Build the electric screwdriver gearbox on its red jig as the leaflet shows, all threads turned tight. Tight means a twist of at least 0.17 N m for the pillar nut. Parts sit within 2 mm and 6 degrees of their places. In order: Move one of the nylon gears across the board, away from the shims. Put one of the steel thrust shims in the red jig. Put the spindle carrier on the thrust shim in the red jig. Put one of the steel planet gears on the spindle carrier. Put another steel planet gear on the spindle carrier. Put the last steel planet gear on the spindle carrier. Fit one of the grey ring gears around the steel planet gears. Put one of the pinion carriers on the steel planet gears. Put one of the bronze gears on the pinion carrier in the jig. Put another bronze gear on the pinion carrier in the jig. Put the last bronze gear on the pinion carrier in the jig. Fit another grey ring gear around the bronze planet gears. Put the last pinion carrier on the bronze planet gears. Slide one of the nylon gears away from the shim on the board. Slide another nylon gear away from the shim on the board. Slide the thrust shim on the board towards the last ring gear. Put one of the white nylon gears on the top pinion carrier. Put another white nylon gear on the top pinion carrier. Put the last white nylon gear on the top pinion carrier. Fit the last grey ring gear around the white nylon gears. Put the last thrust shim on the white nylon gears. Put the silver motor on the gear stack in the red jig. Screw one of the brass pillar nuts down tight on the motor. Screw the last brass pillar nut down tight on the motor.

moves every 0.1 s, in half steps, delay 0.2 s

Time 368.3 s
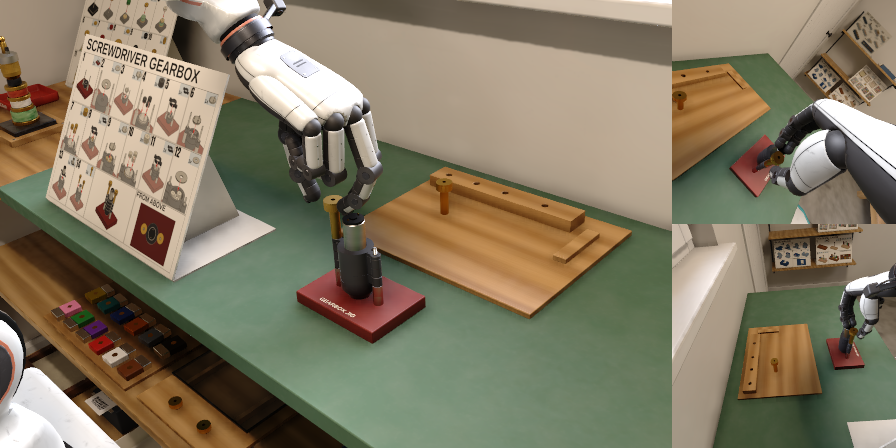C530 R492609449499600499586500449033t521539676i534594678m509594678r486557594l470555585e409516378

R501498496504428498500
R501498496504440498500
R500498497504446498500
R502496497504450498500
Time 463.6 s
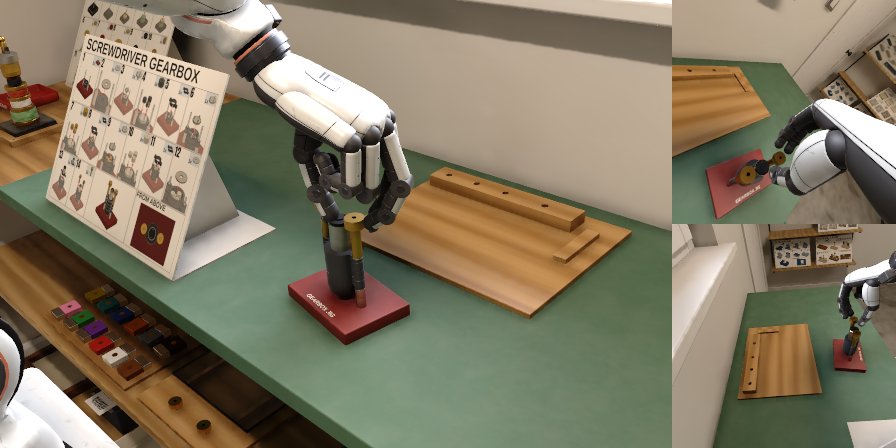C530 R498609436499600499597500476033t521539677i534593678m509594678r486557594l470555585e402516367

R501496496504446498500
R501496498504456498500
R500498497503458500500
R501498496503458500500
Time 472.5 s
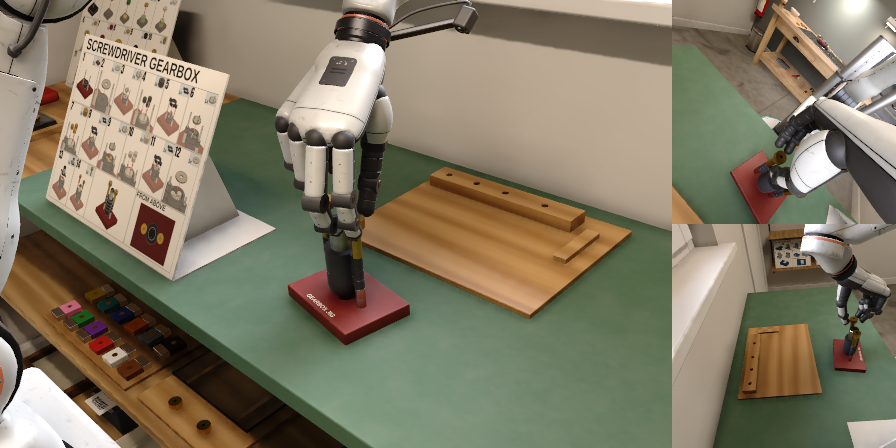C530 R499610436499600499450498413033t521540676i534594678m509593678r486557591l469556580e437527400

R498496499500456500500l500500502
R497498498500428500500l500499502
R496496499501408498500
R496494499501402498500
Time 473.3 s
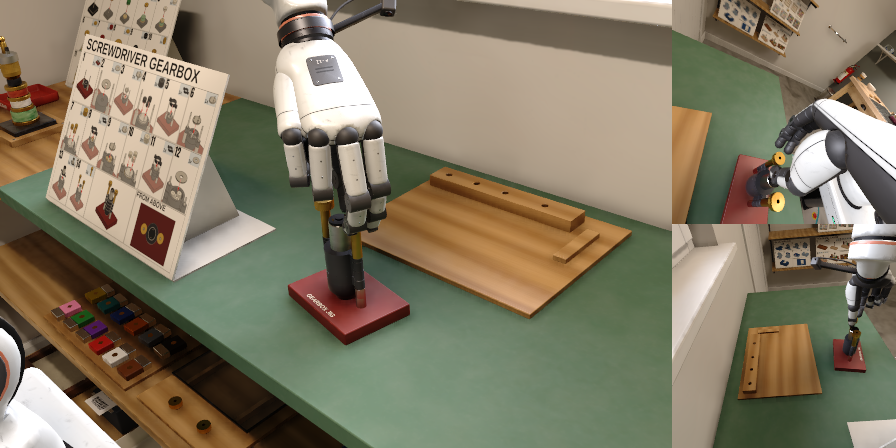C530 R499609436499600499534499406033t521540676i533594678m509593678r486557594l469555584e420519389

R497498498503402500500
R497498498503404500500
R498496496504418498500
R498498496504424498500
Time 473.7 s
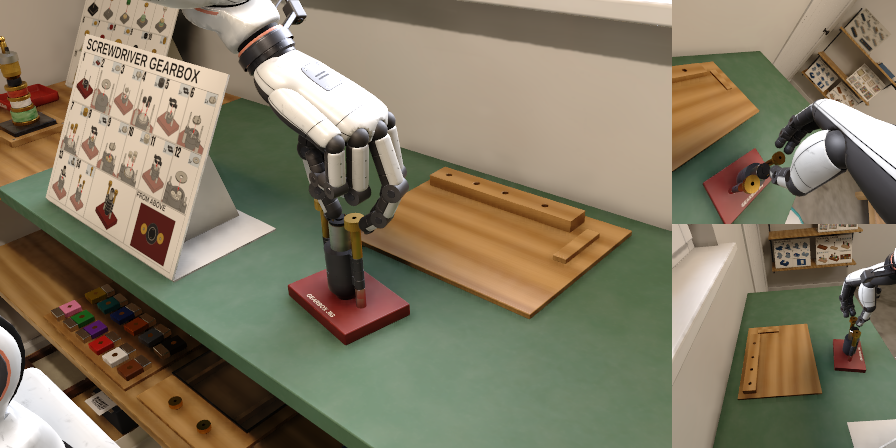C530 R499609436499600498585500448033t521540676i533594678m509593678r486557594l470555584e405516370

R498498496504436498500
R501498496504448498500
R501498496504456498500
R501498496503458500500
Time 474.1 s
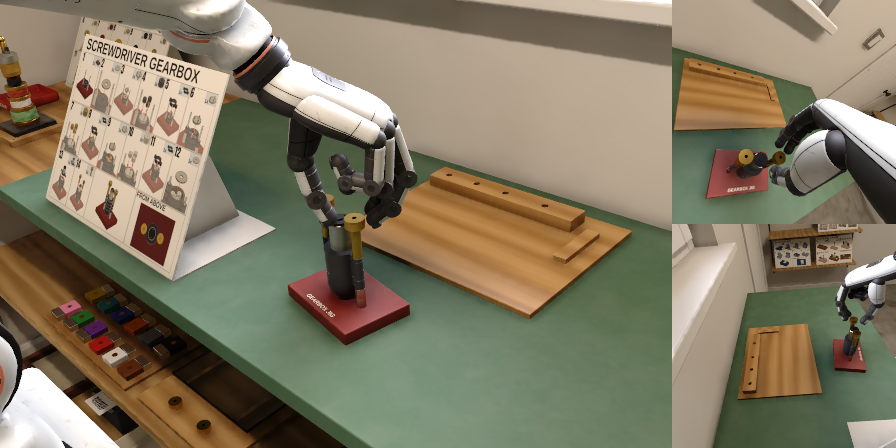C530 R498609436500600498600501507033t521540676i533594678m509593678r486557594l470555584e393517360

R502496497503458500500
R502498497503460500500
R501500498504462501500
R501500498503460502500
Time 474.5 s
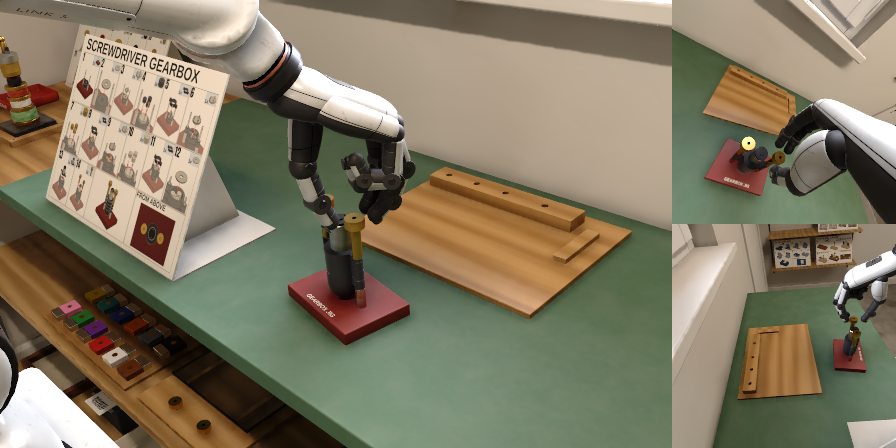C530 R498609435500600499590500545033t521540676i533594678m509593678r486557594l470555584e389518360

R502500497502460501500
R502498497503458500500
R501498498503458500500
R501500498503454502500
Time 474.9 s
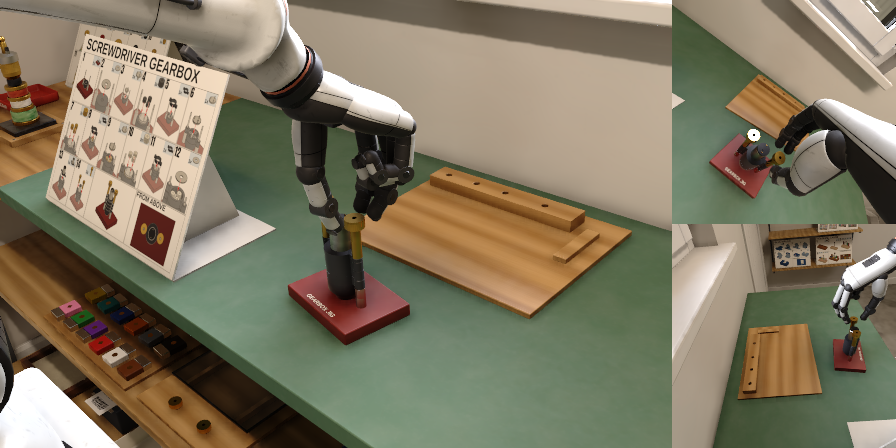C530 R498609435500600499572500569033t521540676i533594678m509593678r486557594l470555584e390517363

R501500498503450502500
R501500498502446501500
R501500498500440503500
R501502498500432503500
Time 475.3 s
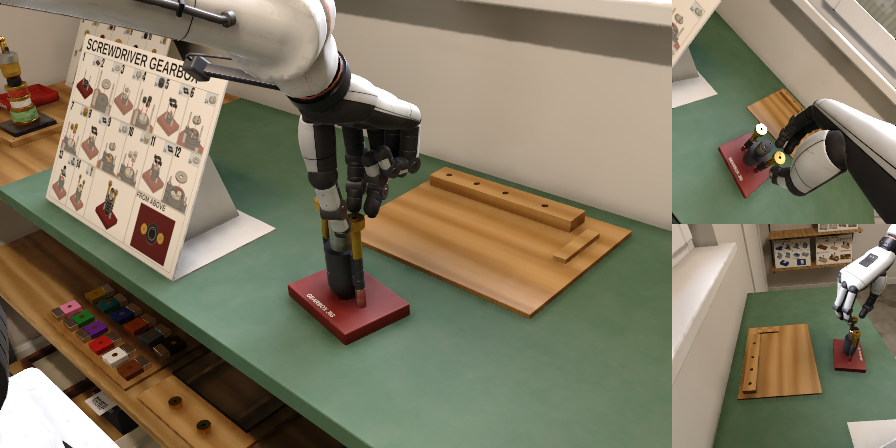C530 R498609435501600501544499590033t521540676i533594678m509593678r486557594l470555584e396516368

R503502500502424504500
R503504500502422504500
R503504500499426504500
R503502500499446504500
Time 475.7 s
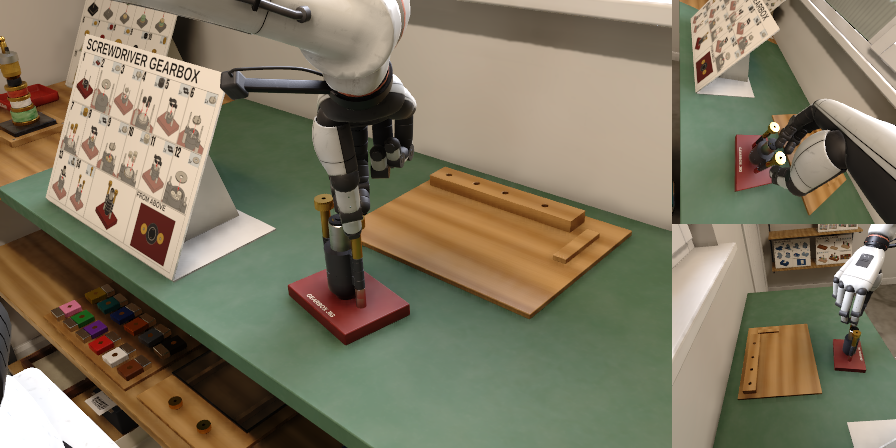C530 R498609435501600501502499600033t521540676i533594678m509593678r486557594l470555584e411516373

hold
hold
R498498499499500502500
hold
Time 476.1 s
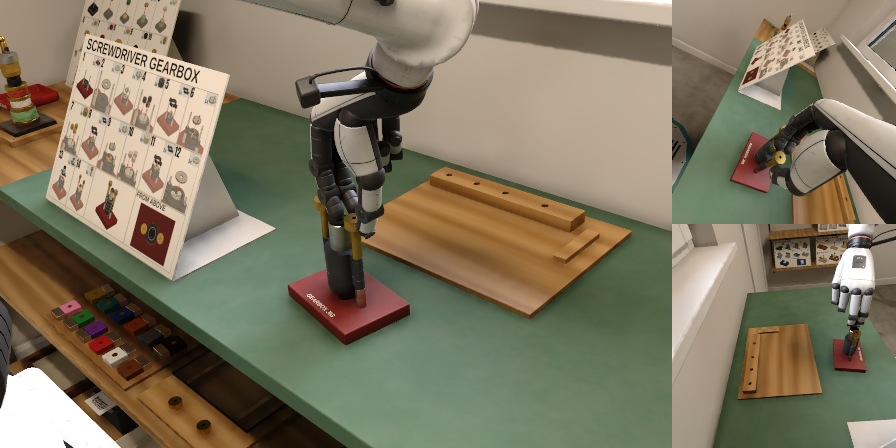C530 R499610435500600501457499590033t521540676i533594678m509593678r486557594l470555584e424518377

hold
R498502499
R497504498t500499500
Rt500503500i500496500m500495500
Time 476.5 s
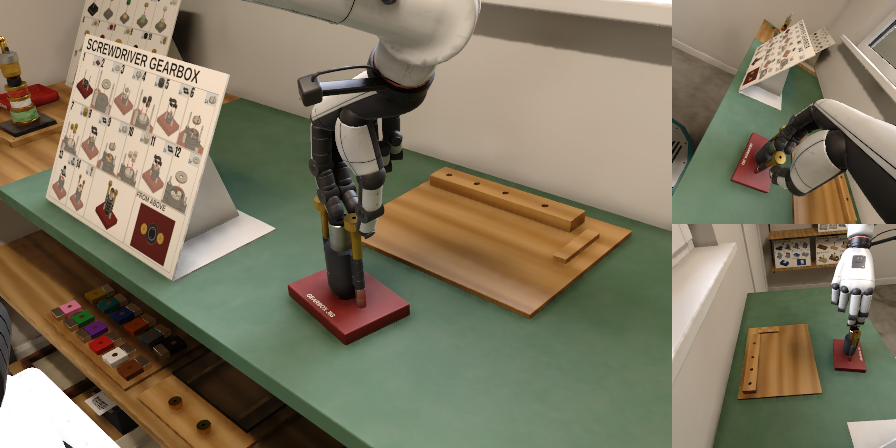C530 R499610435499600501457499590033t521540676i533594678m509593678r486557594l470555584e424518377

R498500499
Ri500496500m500495500
Rt500503500i500496500m500495500
Ri500496500m500495500
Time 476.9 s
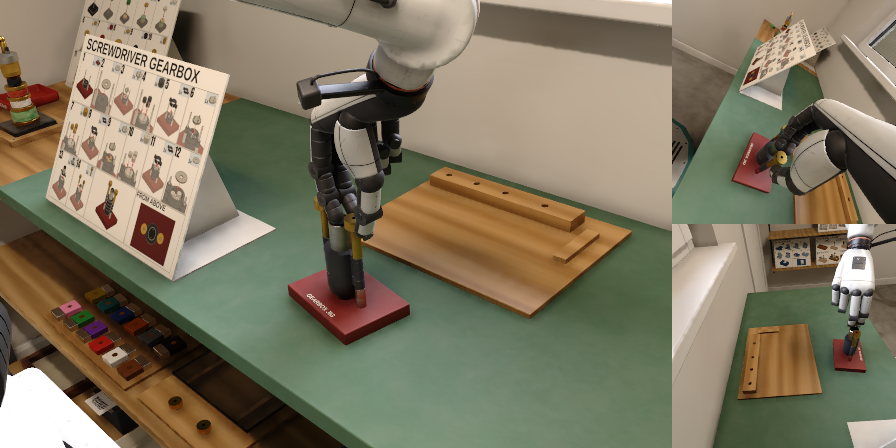C530 R499611435499600501457499590029t521541676i533592678m509591678r486557594l470555584e424518377

Rt500503501i500496501m499500500
Rt500503500i500496500
Rt500504500i500495500m500501499
Rt500505500i500498500
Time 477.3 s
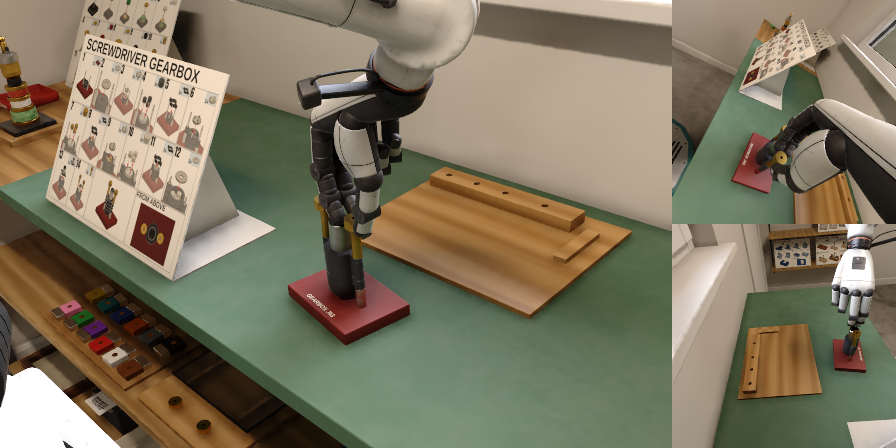C530 R499611435499600501457499590020t522545676i533586678m509587679r486557594l470555584e424518377

Rt500501499i500498499m500499499
Rt500505498i499496498m500497499r500500498l500500499
Rt501508498i499494498m500495499r500500496l501500496
R498498499500518500500r500500496
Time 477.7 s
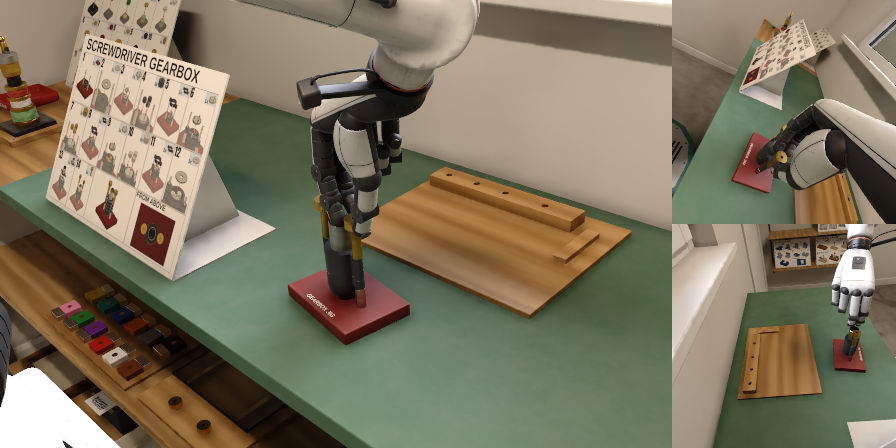C530 R499611435499600501457499590018t522547676i534585678m509588678r486557594l470555584e424518377

R498498499500548500500r500500496l501501496
R498498499500570500500t501508498r500500496l501501496
R498498499500580497500t501509497m500496498r500500496
R497498498500580497500t501511497i498494498m499495498r500501496l500501497
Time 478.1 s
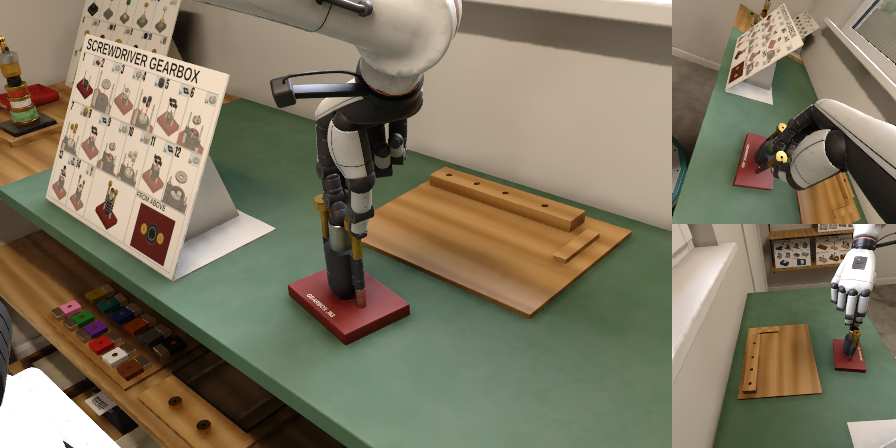C530 R499611435498600500480499598016t522548677i534584678m509586678r486557589l470556579e420517376

R496498499501574496500i498493498r500501496l500501497
R498498499501568496500r500501496l500501497
R500498500500562497500r499501496l500501497
R500498500500554497500
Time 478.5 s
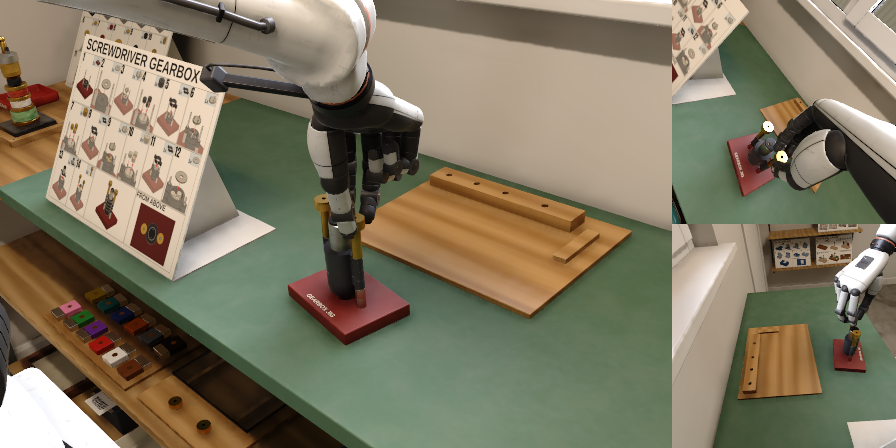C530 R498611435499600501536500593015t521549676i534584678m508586678r486558584l470558575e402516370

R498498499498546496500r499502498l500501498
R498498499498542496500
R500500500498542499500
R500500500498540499500r500502499
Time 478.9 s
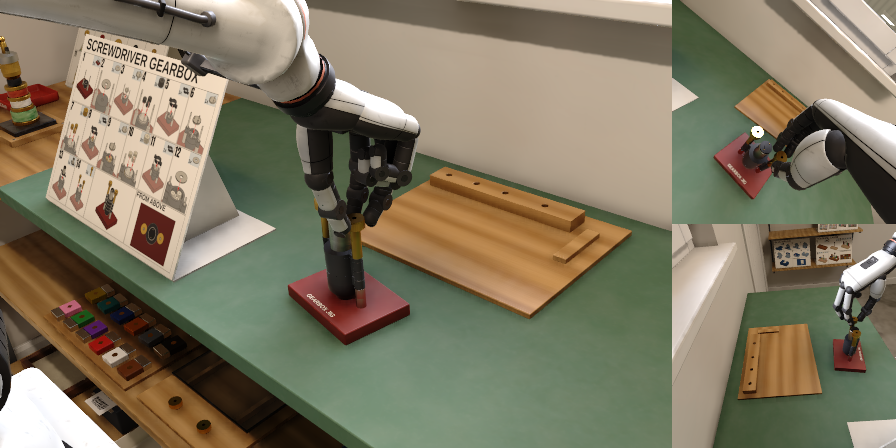C530 R498611435499600501569500572015t521549676i534584678m508586678r486559580l469559572e391517365

R498498499498538499500
R498498499498538499500
R500500500498540499500
R500500500498540499500
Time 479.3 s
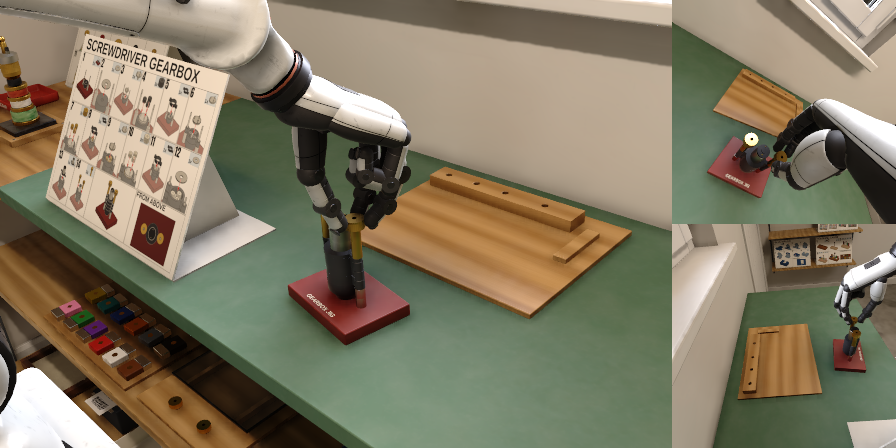C530 R498611436500600501588500548015t521549676i534584678m508586678r486561580l469559572e389518361

R498500499497546500500
R500500500497550500500
R500498500497560500500
R500498500498574499500
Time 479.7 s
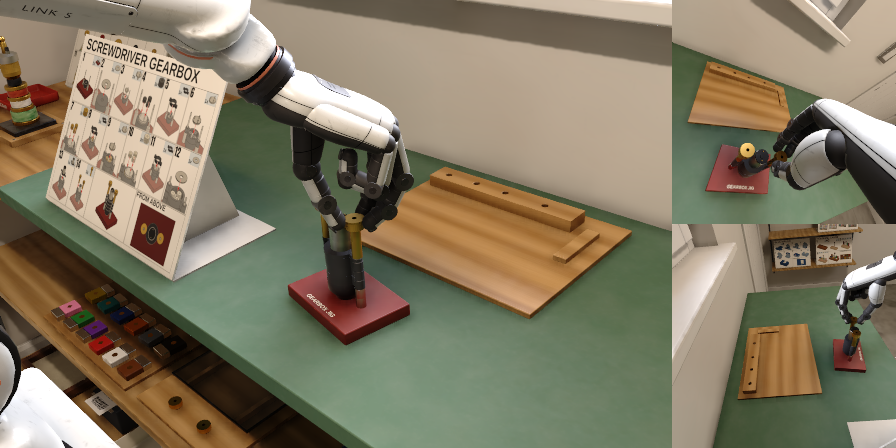C530 R498611436500600501598500517015t522549676i534584679m508586678r486561580l469559572e391518359

R500498500497584500500
R500498500497594500500
R503498500496600502500
R503498500496602502500
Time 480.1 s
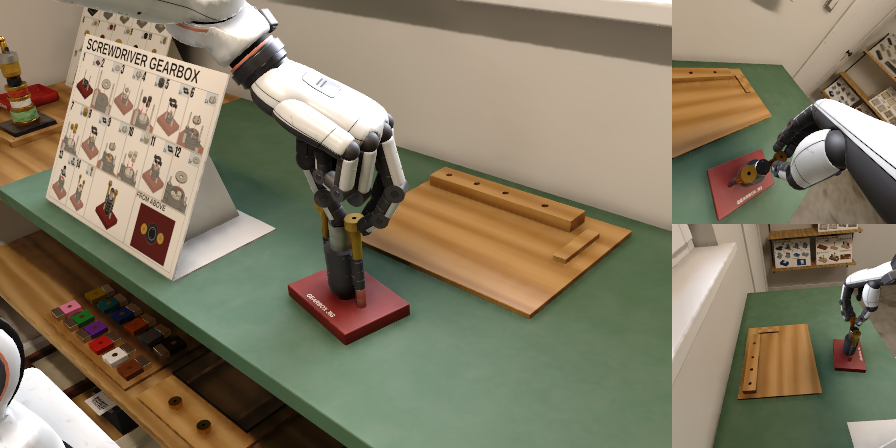C530 R498610436501600501592499461015t521549676i534584679m508586678r486561580l469559572e401516366

R503500500498600503500
R501500498498586503500
R501500498498570503500
R498500499499538504500
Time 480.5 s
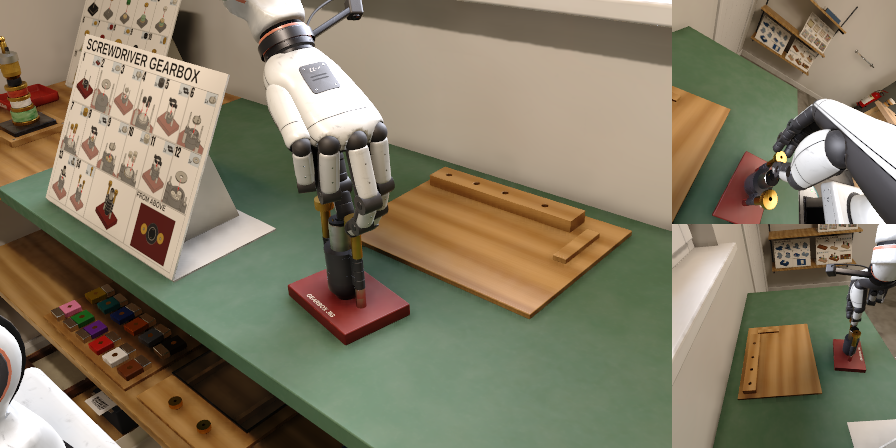C530 R499610436502600500549499413015t520548676i534583678m508586678r486561580l469559572e416517385

R498500499500510503500t505510497
Rt505509497i499494498
Rt506510497
Rt504507498i499496498m500496498
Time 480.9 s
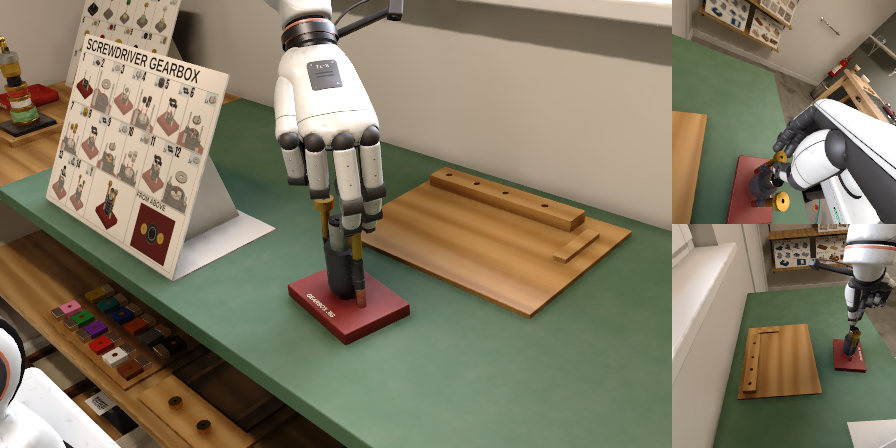C530 R499610436501600499518499402015t519548676i534583678m508587678r486561580l469559572e423520393

Rt500502500i499499500m500499500
Rt499499500i500501500m500501500
Rt499499500i500501500m500502500
Rt500498500i500502500m500502500
R500498497t500497500i499502500m500503500
Rt500493500i500509500m500506500r500499502l500499502
Rt501494500i499510499r500500505l501497507
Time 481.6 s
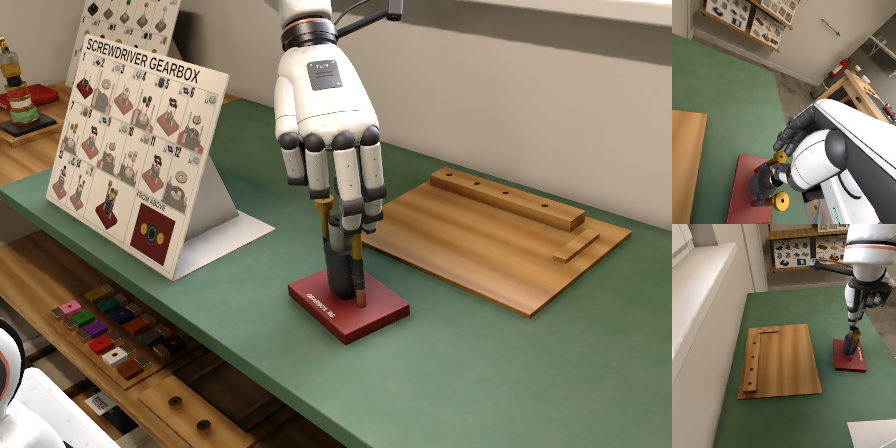C530 R499611436500600499518499402020t519546676i534586678m508589678r486561580l469559572e423520393

Rt502496500i500506499m500502500r500498505l500498505
Ri500501500r500497509l501497505
Rl501499506
R498496499i500499500m501500500r500501505
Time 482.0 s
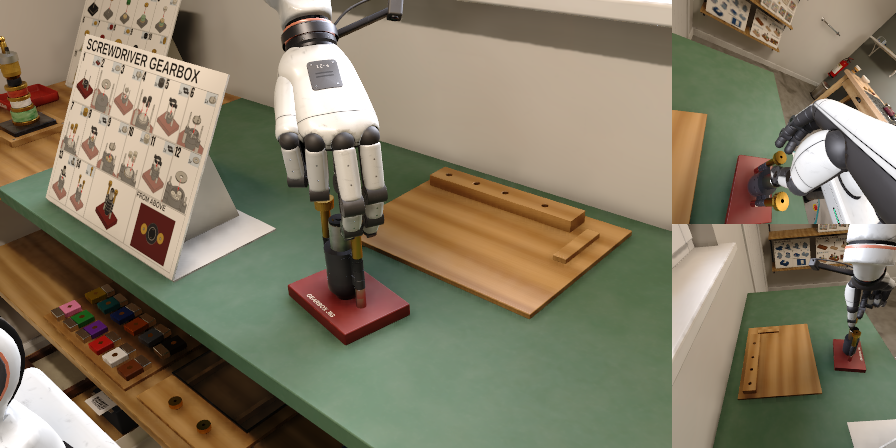C530 R499610436500600499518499402034t520540676i533595678m508594678r486560584l469556577e423520393

R498494499i500499500r500500503l500501504
R500492497l500500502
R500492497500492500500r500499502
R497494498500466500500
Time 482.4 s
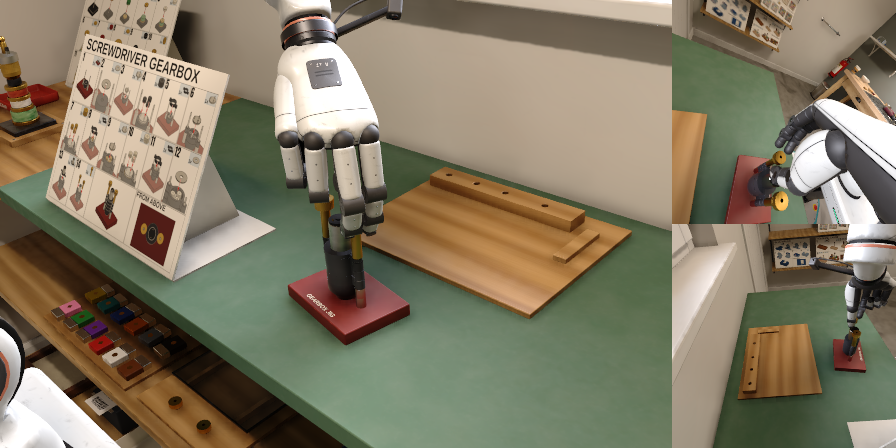C530 R499610436500600499518499402033t521540676i534594678m509594678r486558592l470555583e423520393

R495496496500440500500
R495496496500420500500
R495496496503408500500
R496498495503404500500
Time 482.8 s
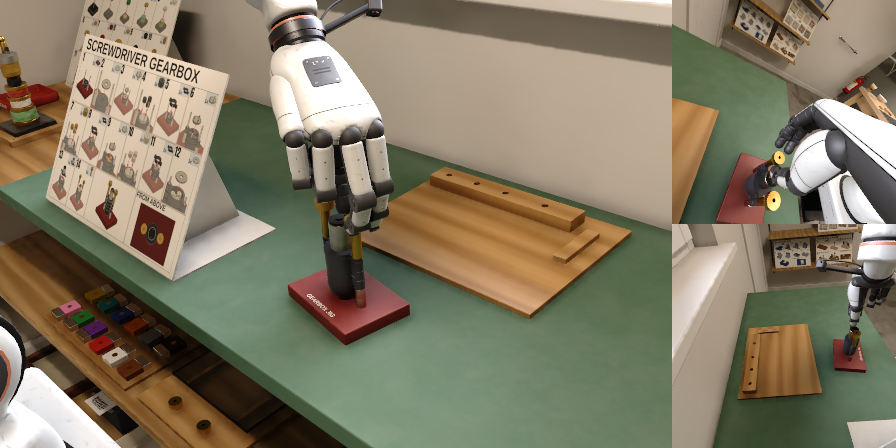C530 R499609436500600499535499406033t521540676i534594678m509594678r486557593l469555584e418518387

R498498493503406500500
R498498496503404500500
R500498497504408498500
R500498497504426498500
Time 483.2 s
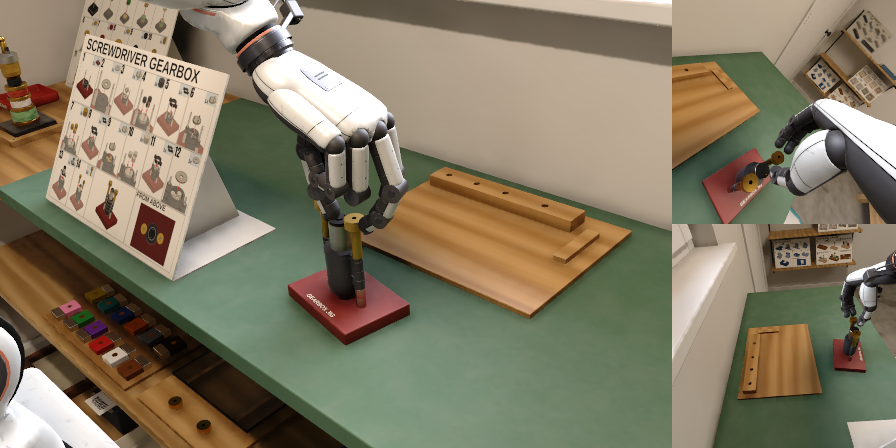C530 R498609435499600499590500457033t521540676i534594678m509594678r486557594l469555584e404516370

R500498497504442498500
R500498497504448498500
R501498496504452498500
R502498497503456500500
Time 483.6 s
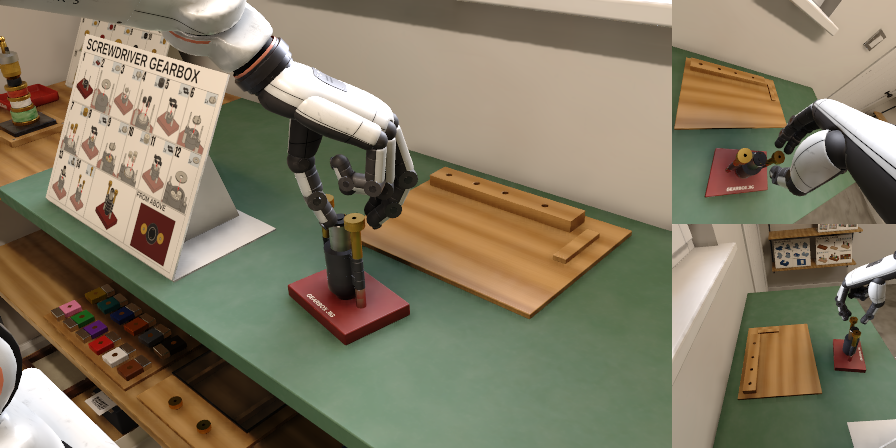C530 R498609435499600499600501509033t521540676i534594678m509594678r486557594l469555584e393517360

R502498497503460500500
R504498498503462500500
R501500498503462500500
R501502498502462501500
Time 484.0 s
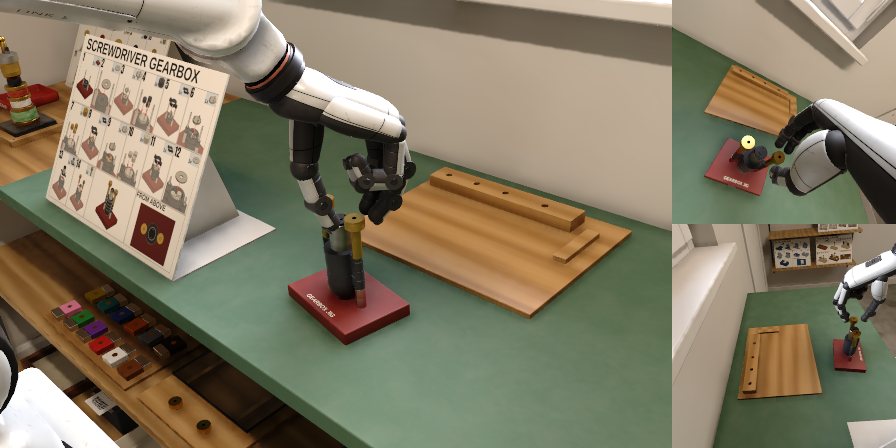C530 R498609435500600499589500546033t521540676i534594678m509594678r486557594l469555584e389518360

R501502498503462502500
R503502500503458502500
R503502500503456500500
R503502500503464500500
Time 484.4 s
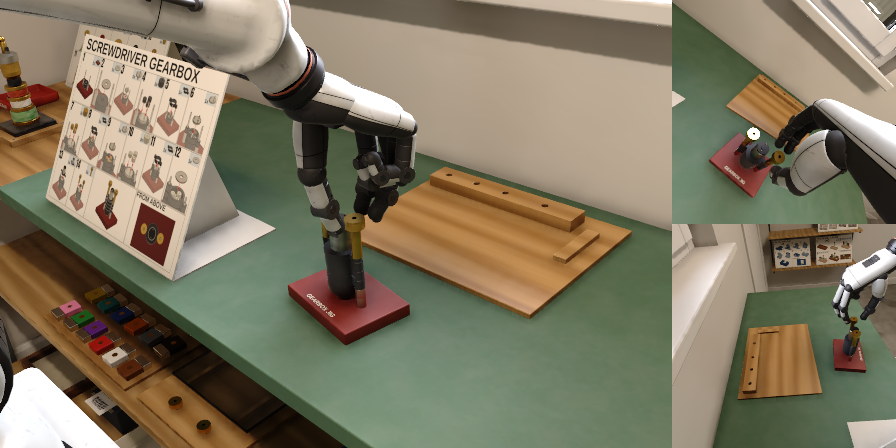C530 R499609435501600499574500567033t521540676i534594678m509594678r486557594l469555584e390517364

R500500500503482502500
hold
hold
hold
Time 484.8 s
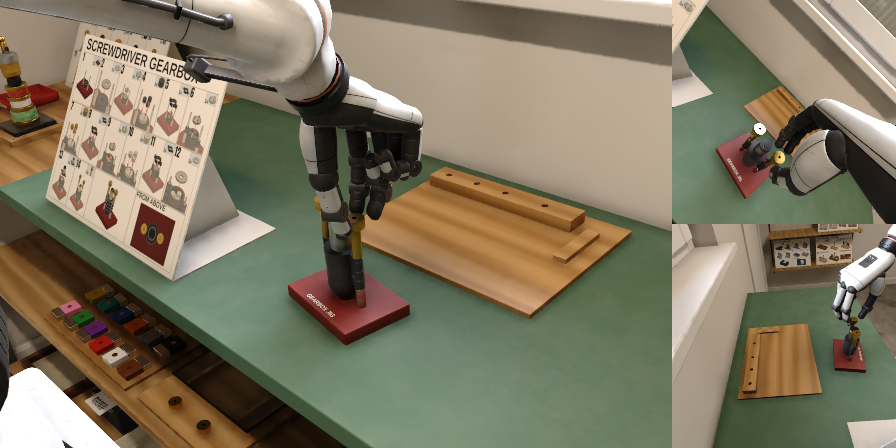C530 R499610435501600501552499585033t521540676i534594678m509594678r486557594l469555584e394516367

R500504497
R500508497t500502500i500497500m500497500
Rt500504500i500495500m500495500
Ri500495500m500495500
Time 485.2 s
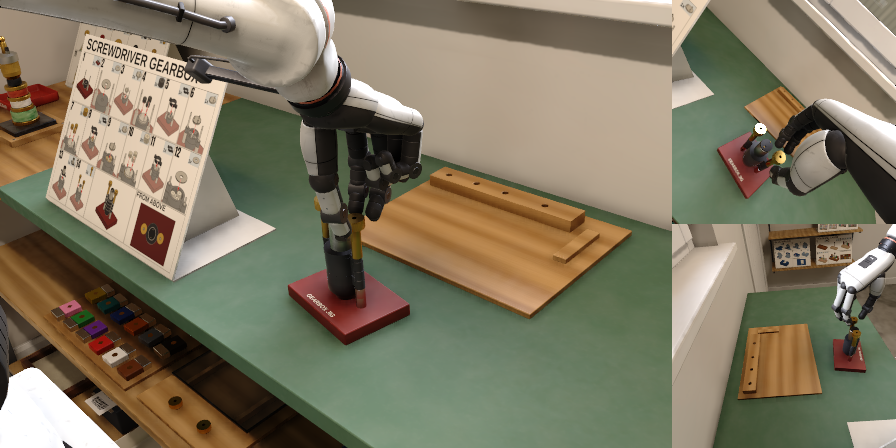C530 R499611435500600501552499585033t521540676i534594678m509594678r486557594l469555584e395516367

Rt500504500i500495500m500495500
Rt500503500i500495500m500495500
Rt500503500i500494500m500495500
Rt500504501i500499500m500499500
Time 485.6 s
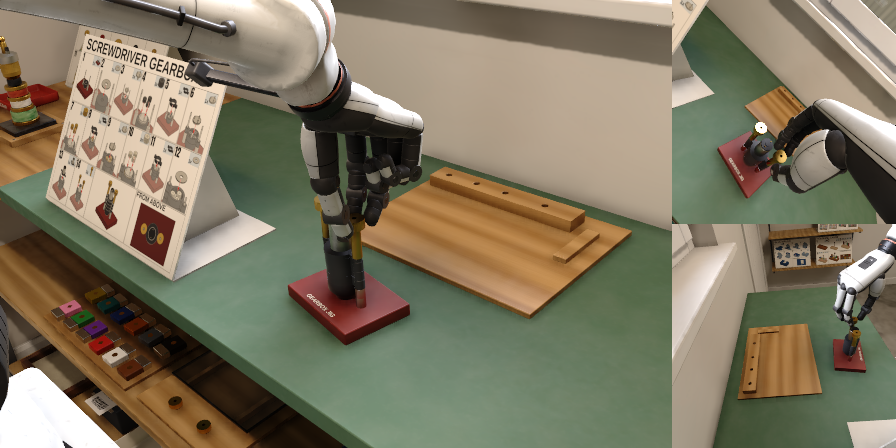C530 R499611435500600501552499585023t521544676i534588678m509588678r486557594l469555584e395516367

Rt500504500
Rt500503499i499494499m499496499
Rt501513496i498488497m499491497r500500497l501501498
Rt502523492i497483495m499486494r500500496l501501496
Rt503527490i497483494m499486494r500500496
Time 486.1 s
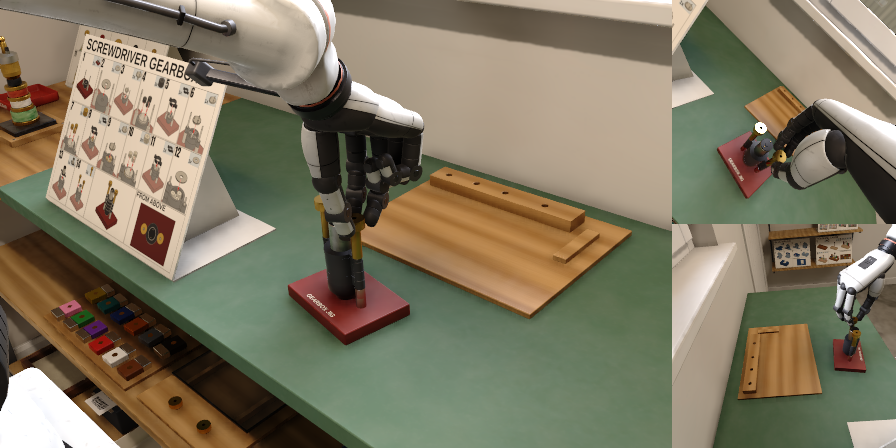C530 R499611435500600501552499585018t521547677i534587679m509586678r486557594l469555584e395516367

Rt503528490i497482494m499486494r500500496l501501496
Rr500500496l501501497
R498500499498502499500r500501496l501501497
R498500499498514499500m500487494r500501496l500501497
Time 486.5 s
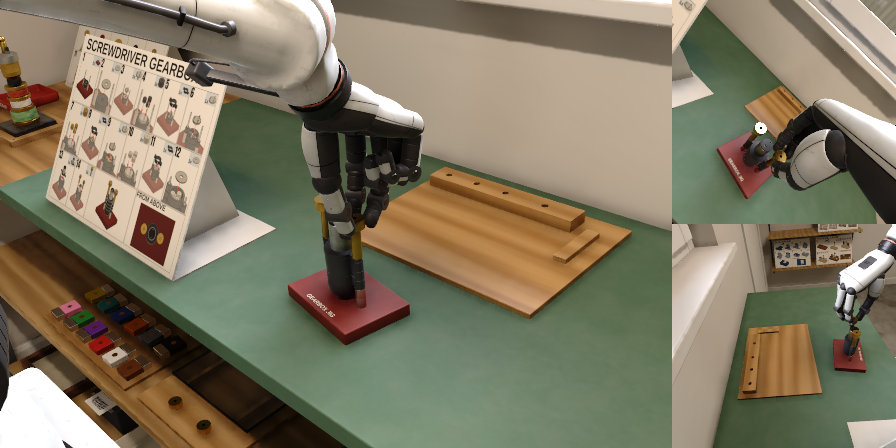C530 R499611435500600501552499585014t521549676i534585679m508583678r486557589l470556580e395516367

R497500498500528500500
R497500498500538500500t503527490r499501496l500501497
R497500498497540500500
R497500500498540499500r499501497l500501497
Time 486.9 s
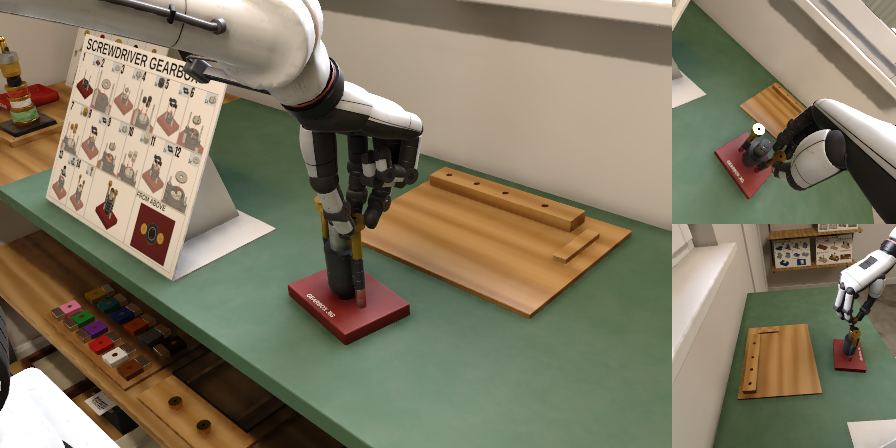C530 R499611435500600501561499579013t520549676i534584679m508582678r486558584l470558576e392517366

R498500499498538499500
R498500499498538499500t508526491r500502498l500501499
R498500499498540499500
R498500499497542500500t510526491r500502499
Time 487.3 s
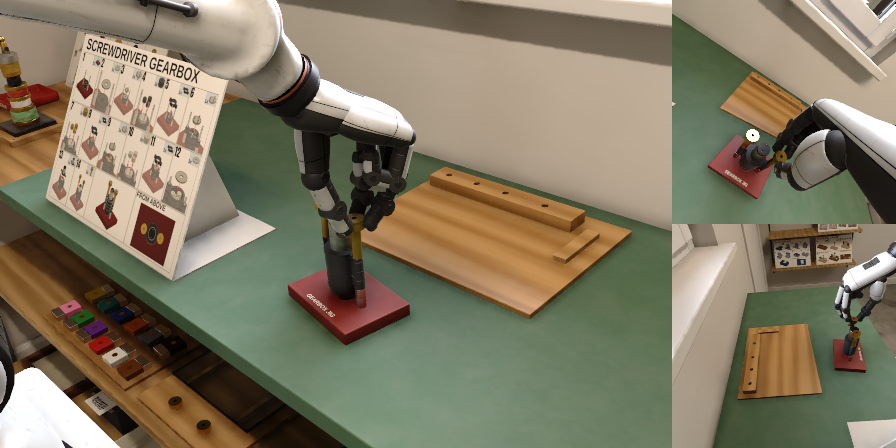C530 R499611435500600501582499558012t517550676i535583679m508583678r486559580l469559573e389518362

R498500499497542500500
R498500499497546500500
R498500499497554500500t512526491i496483494m500485494
R498500499498560499500
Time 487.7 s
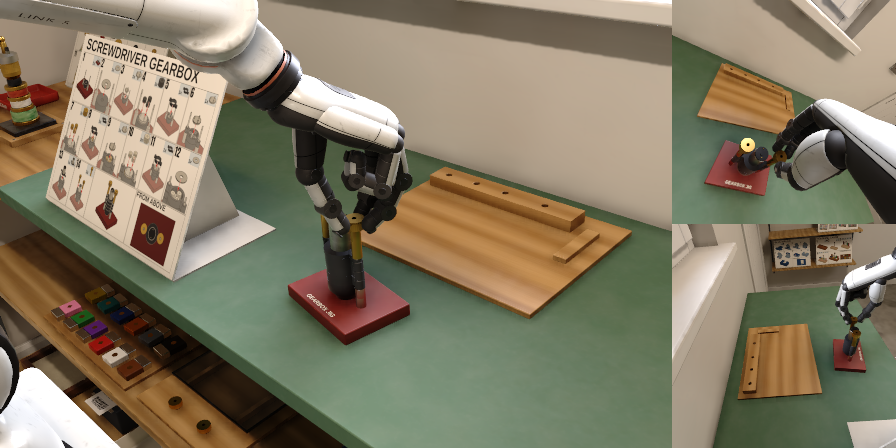C530 R498611435500600501595500531012t516550675i535583679m508583678r486561579l469560572e390518360

R497500500497564498500
R497500500497568500500t514526491m499485493
R497500500497548500500
R498498503497522500500t516526491i495482493
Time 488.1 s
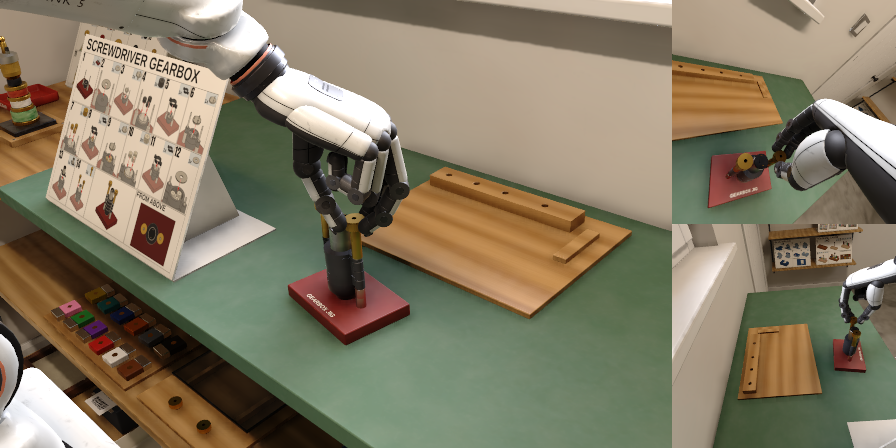C530 R498611435501600501599499488012t515550675i536583679m510584679r486561579l469560572e396517362

Ri494481492m499490495
hold
Rt514524492i495482493m499491496
Rt507511497i499491497m500496498
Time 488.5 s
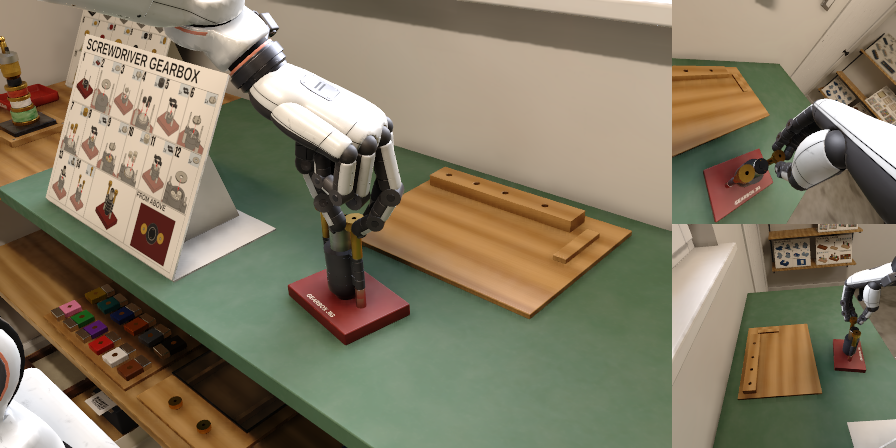C530 R498611435502600500594498467010t515551675i535584679m509580677r486561579l469560572e401516366

Rt500499500i501500500m501500500
Ri500501500m500501500
Rt501498500i500501500m500501500
Rt501498500i500501500m500501499
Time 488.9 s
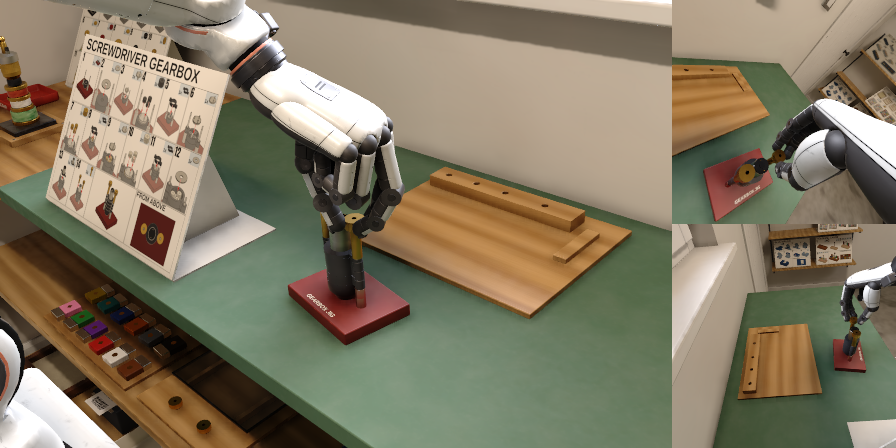C530 R498611435501600499595499467013t514550675i536586679m510582678r486561579l469560572e401516366

Rt501496500i500503499m500503499
Rt503490501i500511500m500511500r500498506l501497504
Rt505492501i498510499m500512500r500498505l501496506
Ri498504500r500497509l500499506
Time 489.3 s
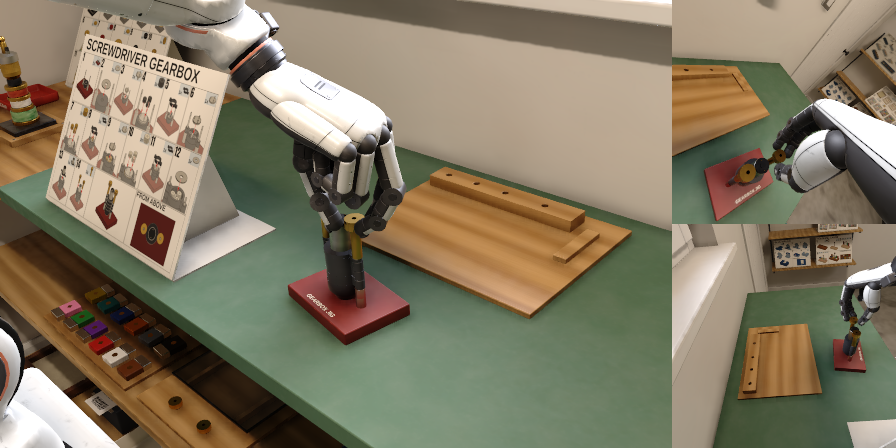C530 R498611435501600499594499467020t515546675i536589679m509586677r486561580l469560572e401516367

Rt503499500i498498499m500502500r500500506l500499503
Rm500498500r500500505l501500502
Rm500498501r500500503l501500502
Ri500499500r500500503l501500502
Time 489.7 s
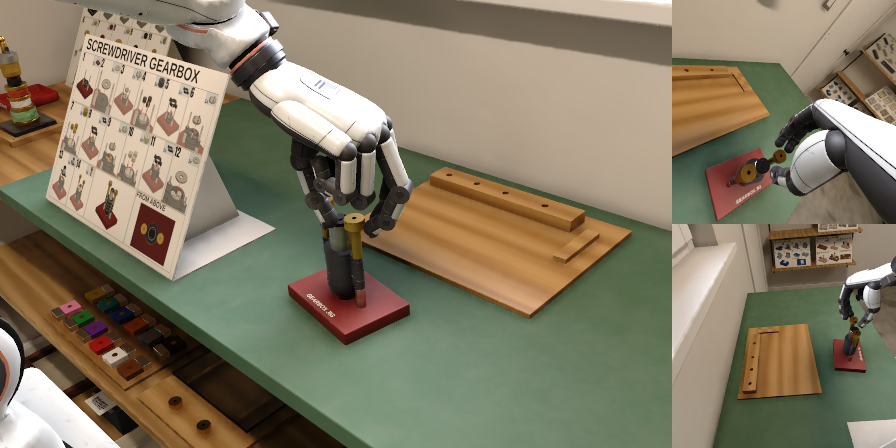C530 R498611436501600499594499467034t520540676i534595678m509596677r486558589l469556579e401516367

Rr500499502l500500502
Rr500499502l500500502
R501484498l500500503
R501464498
R506442505
